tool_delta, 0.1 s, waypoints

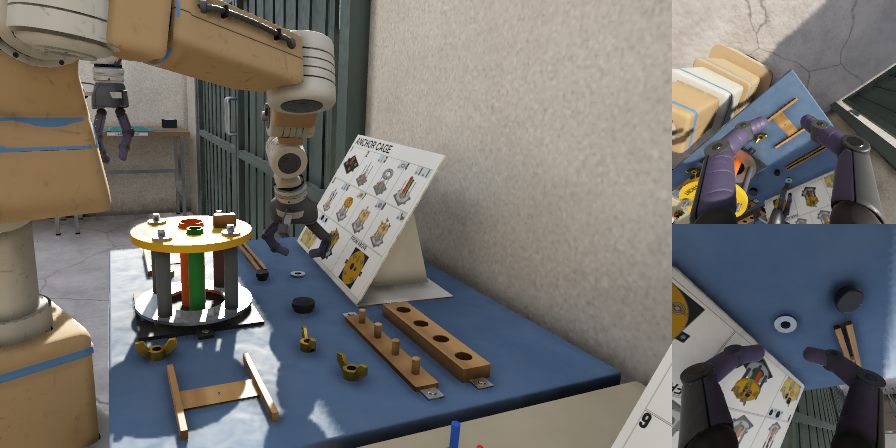R -64 327 1037, 9 91 40, -98 1 20, 40, tips 0 -29 130, 0 28 131. L -462 146 1131, 0 100 0, 25 0 97, 38, tips 0 28 146, 0 -27 146. Base. Camera 367, 1 24 97, 100 -3 0

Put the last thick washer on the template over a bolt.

R502500503t500500500i500500500 L500500500500500500501t500500500i500500500 B500500500
